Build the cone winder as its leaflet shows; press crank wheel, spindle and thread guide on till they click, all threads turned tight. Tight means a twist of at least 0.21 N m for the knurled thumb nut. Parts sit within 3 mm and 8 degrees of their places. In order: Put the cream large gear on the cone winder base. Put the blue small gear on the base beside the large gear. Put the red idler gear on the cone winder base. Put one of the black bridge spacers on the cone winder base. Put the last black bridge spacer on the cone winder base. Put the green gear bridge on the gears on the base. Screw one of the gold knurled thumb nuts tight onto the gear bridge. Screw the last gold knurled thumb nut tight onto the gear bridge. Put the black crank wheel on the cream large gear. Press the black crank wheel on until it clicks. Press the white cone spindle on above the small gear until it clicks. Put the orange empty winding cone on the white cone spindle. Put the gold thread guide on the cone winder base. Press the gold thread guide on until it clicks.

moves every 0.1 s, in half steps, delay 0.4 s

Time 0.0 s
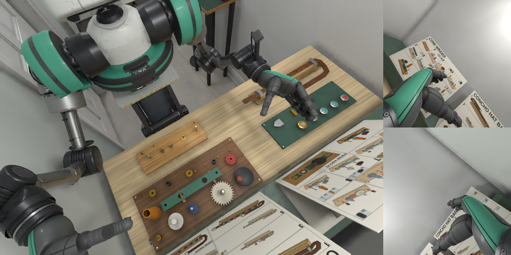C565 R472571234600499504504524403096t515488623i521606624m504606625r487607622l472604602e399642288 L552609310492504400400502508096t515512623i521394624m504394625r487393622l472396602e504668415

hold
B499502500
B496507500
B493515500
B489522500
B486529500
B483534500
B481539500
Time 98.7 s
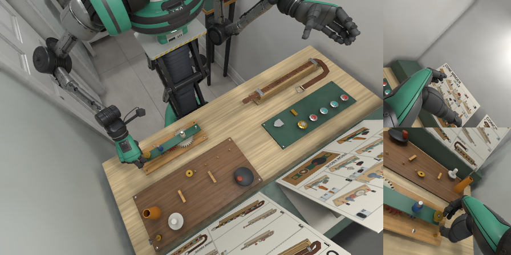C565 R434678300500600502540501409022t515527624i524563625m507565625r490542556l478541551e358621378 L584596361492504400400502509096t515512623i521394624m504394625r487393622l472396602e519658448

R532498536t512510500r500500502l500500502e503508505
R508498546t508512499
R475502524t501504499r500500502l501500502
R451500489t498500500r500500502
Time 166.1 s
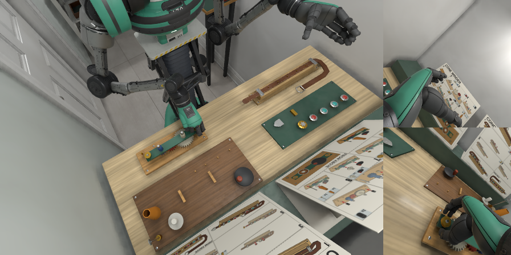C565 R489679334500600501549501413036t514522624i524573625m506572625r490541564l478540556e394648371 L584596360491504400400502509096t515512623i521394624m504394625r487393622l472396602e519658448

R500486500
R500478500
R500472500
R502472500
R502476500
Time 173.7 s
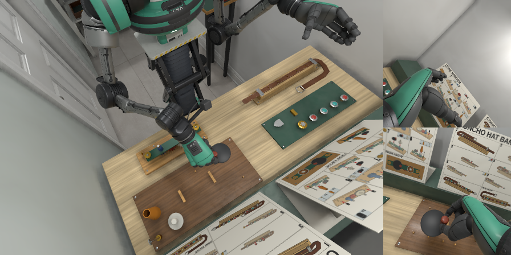C565 R503655297534593514542498409006t518532624i517561625m506544563r490542556l478541551e410642353 L584596360491504400400502509096t515512623i521394624m504394625r487393622l472396602e519658448

R421502555502498500500
R427506552
R441510542502498500500
R458512531
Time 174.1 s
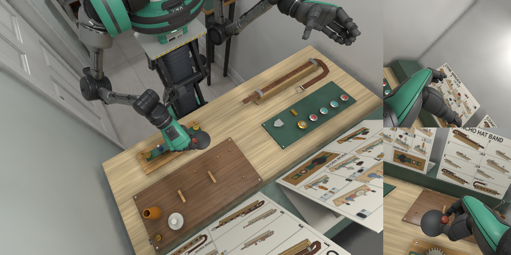C565 R485655310534593514543498410006t518532624i517561625m506544563r490542556l478541551e391643363 L584596360491504400400502509096t515512623i521394624m504394625r487393622l472396602e519658448

R474510518502498500500
R488510508
hold
R498502500
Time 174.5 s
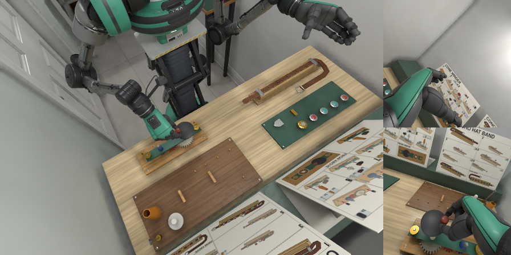C565 R471656320534593514543498410006t518532624i517561625m506544563r490542556l478541551e375639375 L584596361491504400400502509096t515512623i521394624m504394625r487393622l472396602e519658448

hold
hold
hold
R498504500500500502500t502526489m500501500r500501499
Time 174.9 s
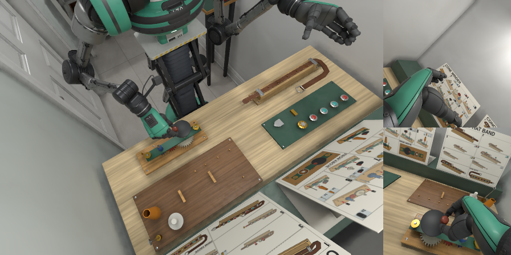C565 R469658321533593515544499410006t518532624i517561625m506544563r490542556l478541551e371637379 L584596360491504400400502509096t515512623i521394624m504394625r487393622l472396602e519658448

R496508499502500502500
R496510501502502502500
R496510501
R498510502
R500510500
R502510500
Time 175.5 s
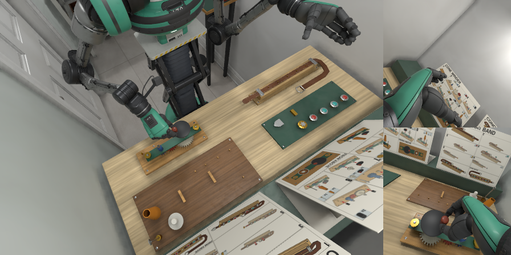C565 R468659321532593516544500410006t518532624i517561625m506545562r490543556l478541551e371637379 L584596360492504400400502509096t515512623i521394624m504394625r487393622l472396602e519658448

R502510500
R500512500
R500512500
R500512500
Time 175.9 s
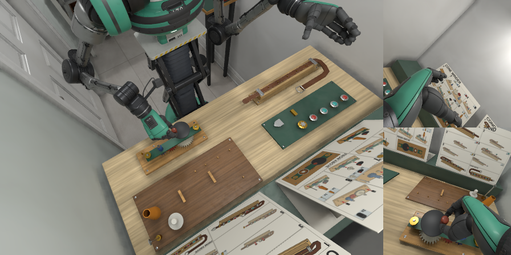C565 R468661321532593516543500410006t518532624i517561625m506545562r490543556l478541551e371638380 L584596360492504400400502509096t515512623i521394624m504394625r487393622l472396602e519658448

R500510500
R500508500
R500498500
hold
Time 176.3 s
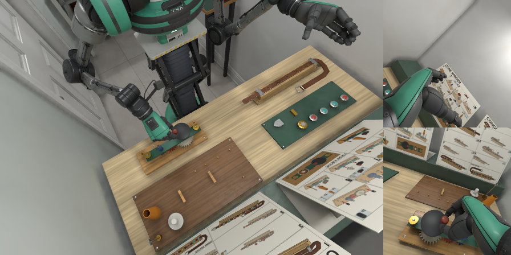C565 R468664321532593516543500410006t518532624i517561625m506545562r490543556l478541551e371638381 L584596360492504400400502509096t515512623i521394624m504394625r487393622l472396602e519658448

hold
hold
hold
hold
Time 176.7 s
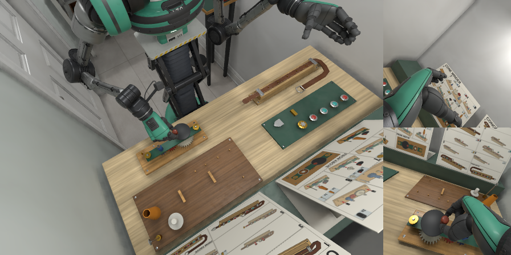C565 R468665321532593516543500410006t518532624i517561625m506545562r490543556l478541551e371638381 L584596361491504400400502509096t515512623i521394624m504394625r487393622l472396602e519658448

R500500500t501516495i501484494
Rt500503499i500497499
Rt500499500i500501500
Rt501499500i501501500
Rt500499500i500502500
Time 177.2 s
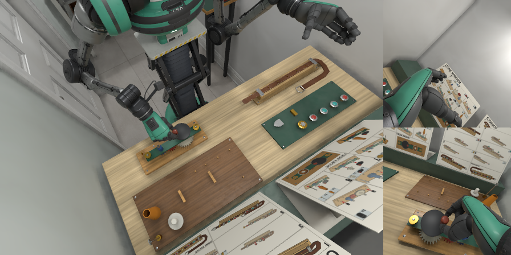C565 R468665321532593516543500410006t518532624i517561625m506545562r490543556l478541551e371638381 L584596360492504400400502509096t515512623i521394624m504394625r487393622l472396602e519658448

Rt500498500i500502500
Rt499492500i500508500m500499503r500499502l500499502
Rt498492500i499508500m500498507r500499504l500499503
Rm500498507r500497505l501497504
Ri498502500m500499507r500499506l501499505
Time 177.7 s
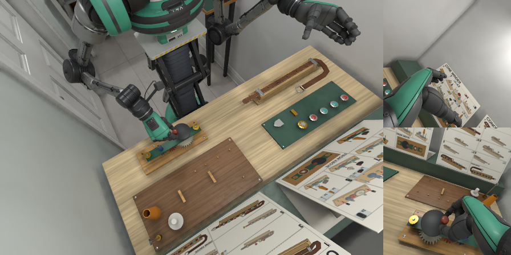C565 R468665321532593516543500410010t518529624i517564625m506545563r490543556l478541551e371638381 L584596360492504400400502509096t515512623i521394624m504394625r487393622l472396602e519658448

Rm500500505r500500504
Rt499500500r500500504l500501503
Rr500500502l500500502
Rr500500502
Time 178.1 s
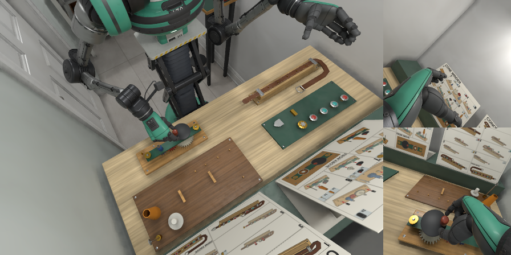C565 R468665321532593516543500410021t516522624i516572625m506543569r490541559l478540554e371638381 L584596360492504400400502509096t515512623i521394624m504394625r487393622l472396602e519658448

R502500502
R509500506l501500501
R516502511m500500501
R521502516
R520504514
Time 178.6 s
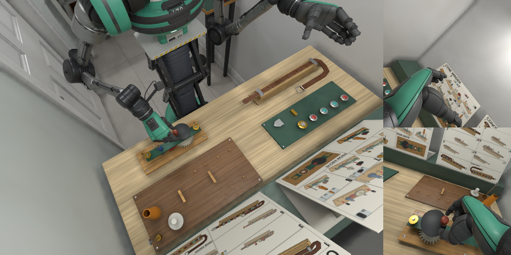C565 R468665321532593516543500410022t515521624i515572625m506543573r490540565l478539559e371638381 L584596360492504400400502509096t515512623i521394624m504394625r487393622l472396602e519658448

R513506508
R505506505
R502504502
hold
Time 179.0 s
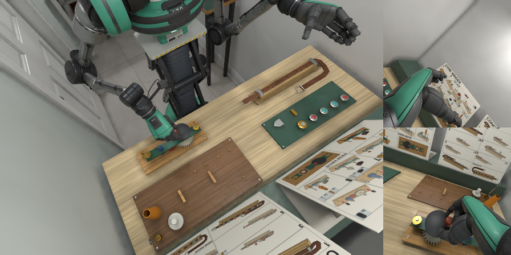C565 R471665323532593516543500410022t515521624i515572625m506543574r490541566l479539560e373639381 L584596360492504400400502509096t515512623i521394624m504394625r487393622l472396602e519658448

Rm500501501
hold
R500504500
R500510500
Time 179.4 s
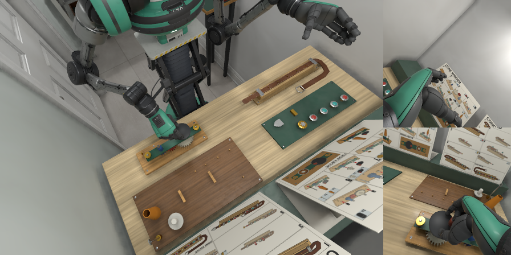C565 R472666324532593515543500410022t515521624i515572625m506543574r490541566l479539560e374640381 L584596360492504400400502509096t515512623i521394624m504394625r487393622l472396602e519658448

R500516502
R500518502
R500522502
R500524502
R502524502m499500504
R502524502
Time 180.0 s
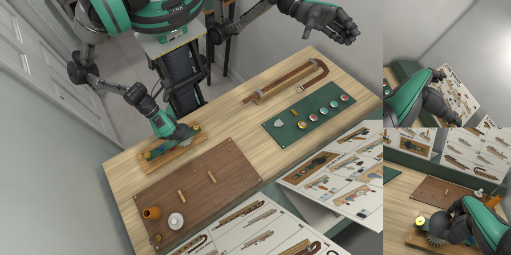C565 R472666324532593515543499410022t515521624i515572625m506544572r490541566l479539560e374641381 L584596361491504400400502509096t515512623i521394624m504394625r487393622l472396602e518658448

R502526502
Rt499500501m500500505
Rt499501501
Rm500501506
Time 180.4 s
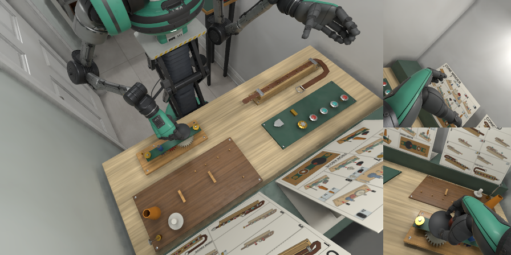C565 R472667324532594514543499410022t516521624i515572625m506543572r490541566l479539560e374641381 L584596361491504400400502509096t515512623i521394624m504394625r487393622l472396602e518658448

R502528502m500501506
Rm500501507
hold
R502498498502500500500t498498500i499502500
R502492500t498497500i500502500
R500492498t500498500
R489490494m500501500
R479490490t501505500i500495500m500500497
R476494487m500500496
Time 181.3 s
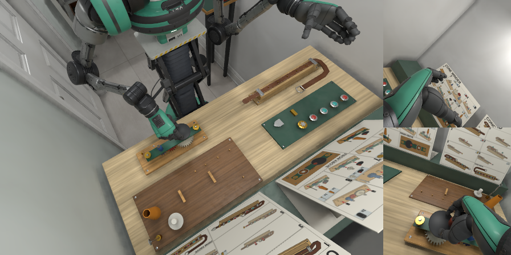C565 R472666324531594515543500410023t514521625i515574625m506543577r490541566l479539560e374640381 L584596361492504400400502509096t515512623i521394624m504394625r487393622l472396602e518658448

R482498489t500503500i500499500
R489500492t501508499i501493499m500500498r500500499l500500499
Rt500501500i500498500m500500499r500499500l500499500
Rt500499500
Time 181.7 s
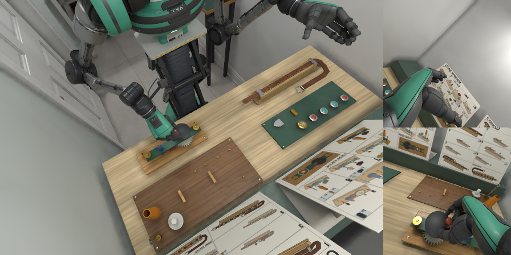C565 R470664323532594515543500410021t515522625i515572625m506544576r490541566l479539560e373639381 L584596361491504400400502509096t515512623i521394624m504394625r487393622l472396602e519658448

Rt499502500i499498500r500500501l500500501
Rt500505500i500496500m500500501
Ri500495500
Rt500505500i500495500
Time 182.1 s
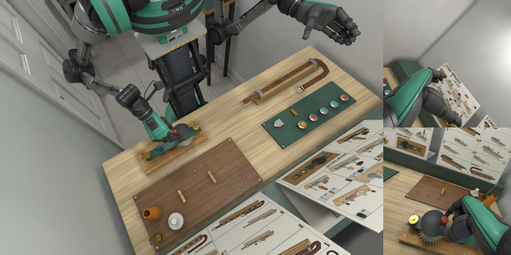C565 R468664321532593515543500410015t515526625i516568625m506544574r490540566l479539559e371638381 L584596360492504400400502509096t515512623i521394624m504394625r487393622l472396602e519658448

Rt500505500i500495500
Rt500502499i500498499
Rt501509497i502490497m500500498r500500498l500500498
Rt502517494i503484494m500500497r500500497l501500497
Rt502520493i503481493m500500497r500500497
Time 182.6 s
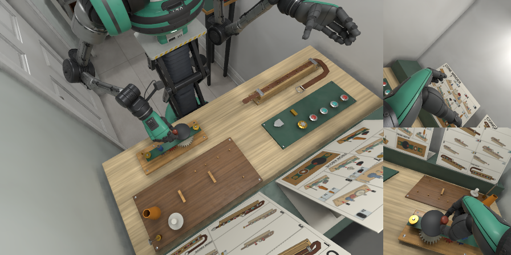C565 R468664321532594515543500410009t515530625i515564626m506544575r490540566l479539560e371638381 L584596360492504400400502509096t515512623i521394624m504394625r487393622l472396602e519658448

Rm500500497r500500497l501501497
Rm500500497r500500497
Rt502517494i503483494m500500497r500500497l501500498
Rt501511497i502489497m500500497r500500497l500500498
R500498500t500508498i501492498m500500497l500500498
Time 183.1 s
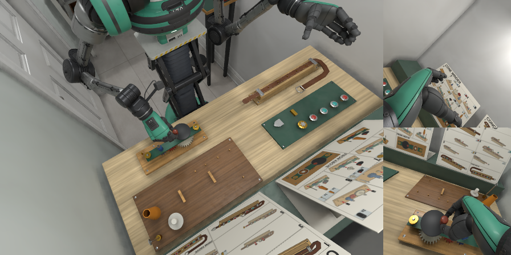C565 R468664321532594515543500410006t515532624i516562625m506544572r490540563l479539557e371638381 L584596360492504400400502509096t515512623i521394624m504394625r487393622l472396602e519658448

R500494500m500500497r500501497l500500498
R500490500m500500497l500501498
R500486500t501508498m500500497r500501498
R500488500
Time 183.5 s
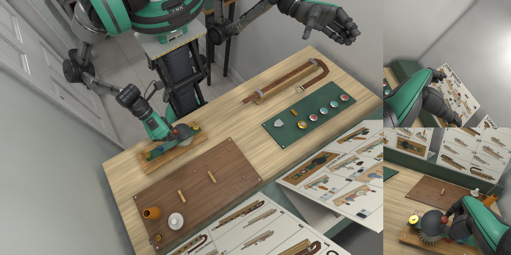C565 R468664321532594515543500410006t515532624i516562625m506544568r490540560l479540554e371638381 L584596360492504400400502509096t515512623i521394624m504394625r487393622l472396602e519658448

hold
Rt502511497i502490497m500501499r499501499l500501499
Rt502513496i502488496
Rt502515495i502486495r500501499
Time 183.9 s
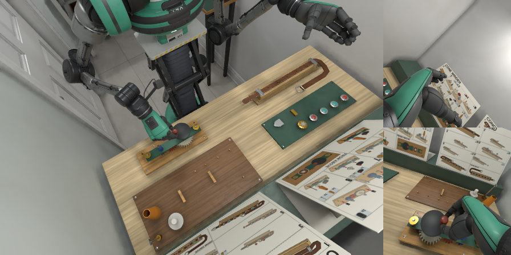C565 R468662321532594515543500410007t515532624i515562625m507544564r490541557l479541552e371638381 L584596360492504400400502509096t515512623i521394624m504394625r487393622l472396602e519658448

Rt502518494i502483494r500501499
R500502500t502520493i503482493
R500506500t503519493
R500510500t502518494i503483494
R500510500t501510497i501490497
Rt500502500i500498500
Rt500499500i500501500
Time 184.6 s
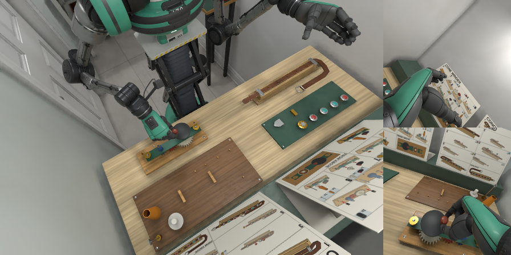C565 R468663321532593515543500410006t515532624i515562625m507545563r490543556l478542551e371638380 L584596360491504400400502509096t515512623i521394624m504394625r487393622l472396602e519658448

Rt500499500i500501500
Rt500498500i500502500
Rt500498500i500502500
Rt500495500i500504500m500499503r500499502l500499502
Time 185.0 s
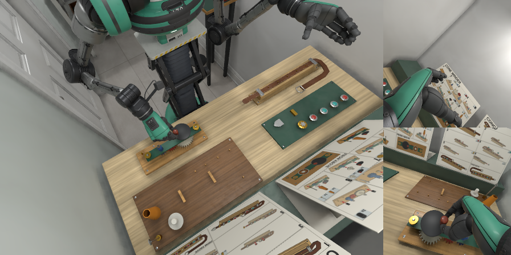C565 R468664321532593515543500410007t515532624i515562625m507545563r490543556l478542551e371638381 L584596360492504400400502509096t515512623i521394624m504394625r487393622l472396602e519658448

Rm500498504r500499504l500499503
Rm500498508r500497505l501498506
Ri500501500m500499507r500499506l500499504
R500494500l500500503
R500484500r500501503l500500502
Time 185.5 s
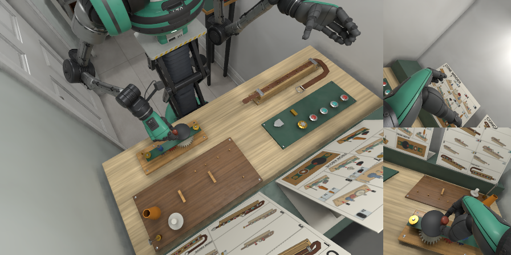C565 R468664321532594515543500410013t515528624i515566625m507545563r490542556l478541551e371638381 L584596360492504400400502509096t515512623i521394624m504394625r487393622l472396602e519658448

R500472498m500501502r500500502
R500458490500496502500r500500502
R502452476495494505500t501496500i500504500l501500501
R502456458492490509500r500500501
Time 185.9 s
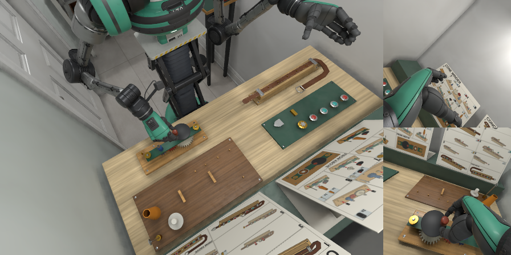C565 R468664321532593515543500410016t515525624i515569625m507543572r490540563l478540557e371638381 L584596360492504400400502509096t515512623i521394624m504394625r487393622l472396602e519658448

R503468440490484512500
R504482423485480516500l500499501
R504492413481478517500t500499500
R505498409481478517500
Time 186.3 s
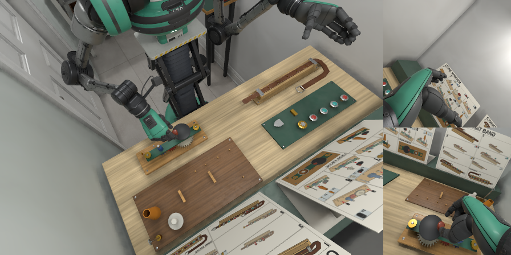C565 R468656319530594514545499411017t515524624i515570625m507544574r490540565l478540558e372636375 L584596361492504400400502509096t515512623i521394624m504394625r487393622l472396602e519658448

R505500409481478517500
R505500409481476517500
R504500411481476517500
R504500411481476517500
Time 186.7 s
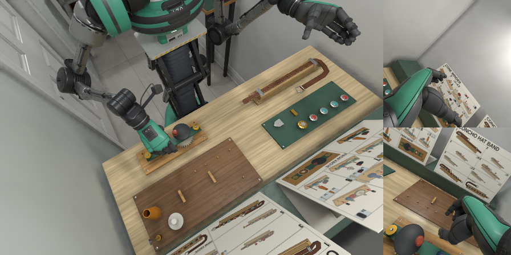C565 R468652303518598508557496418022t515521624i515573625m507544574r490540566l479539560e376631361 L584596360492504400400502509096t515512623i521394624m504394625r487393622l472396602e518658448

R505500409481476517500
R505500409479476516500
R504500411479478516500
R504502411480478519500
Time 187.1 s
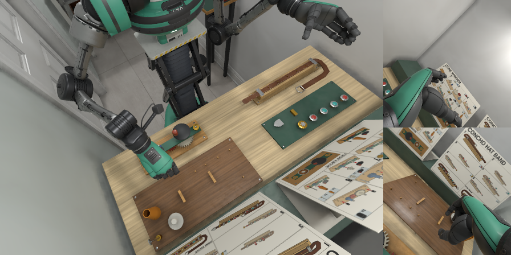C565 R469652284505600497571494430023t515521624i515573625m507544574r490540566l479539560e384628350 L584596360492504400400502508096t515512623i521394624m504394625r487393622l472396602e518658448

R505506416481478517500
R504516425481480515500
R503530440486482512500
R502546458490488508500
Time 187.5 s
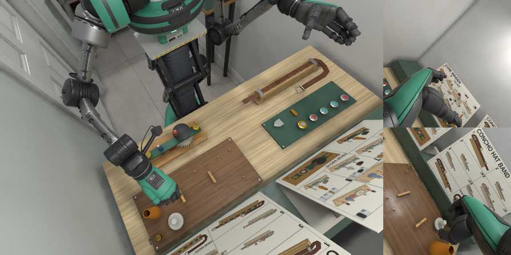C565 R469652264494598483583495444023t515521624i515573625m507544574r490540566l479539560e394625342 L584596360492504400400502508096t515512623i521394624m504394625r487393622l472396602e518658448

R502560476493492505500
R502564490
R500560500
R500544502
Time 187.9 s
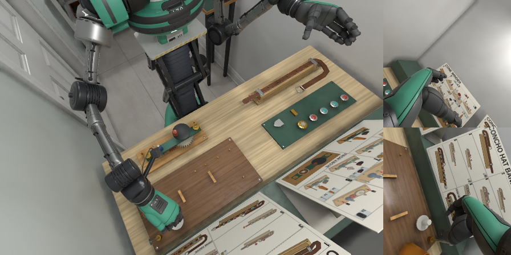C565 R470654247487595470591500458023t515521624i515573625m507544574r490540566l479539560e404621336 L584596360492504400400502509096t515512623i521394624m504394625r487393622l472396602e518658448

R500528502
hold
hold
hold
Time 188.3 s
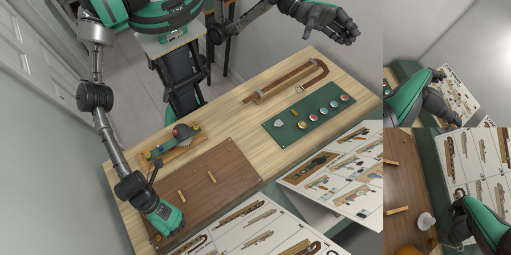C565 R470667244486593467592500461023t515521624i515573625m507544574r490540566l479539560e408623337 L584596360492504400400502509096t515512623i521394624m504394625r487393622l472396602e518658448

hold
R502508500
R502518500498500500500
R502530500
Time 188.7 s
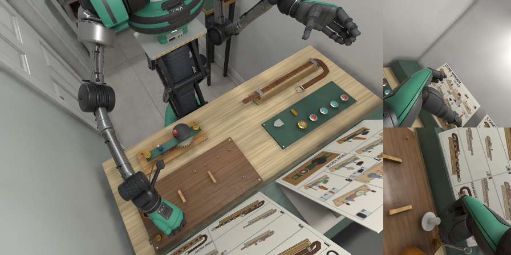C565 R470670244486593467592500461023t515521624i515573625m507544574r490540566l479539560e409625337 L584596360492504400400502509096t515512623i521394624m504394625r487393622l472396602e519658448

R502536500
R502536502
R500530502t500503500i500497500
R500520500t500505500i500495500
R500510500i500495500
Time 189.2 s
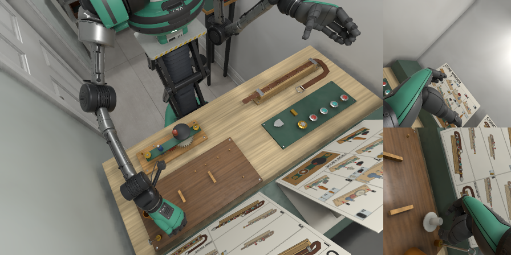C565 R471674244486593466592500461023t515521624i515573625m507544574r490540566l479539560e409626338 L584596360492504400400502509096t515512623i521394624m504394625r487393622l472396602e519658448

Rt500504500i500495500
Rt500504500i500495500
Rt500504500i500495500
Rt499504500i500495500
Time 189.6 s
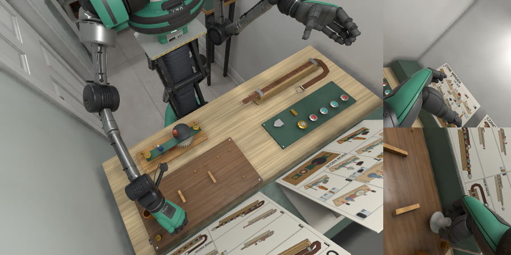C565 R471681244486593466592500461019t515523624i515570626m507544574r490540566l479539560e411627339 L584596360492504400400502509096t515512623i521394624m504394625r487393622l472396602e519658448

Rt499504500i500494500
Rt500501500i500498500
Rt501510497i502490496m499500499r500500499l500501499
Rt502519493i503481492m500500497r500500497l501500497
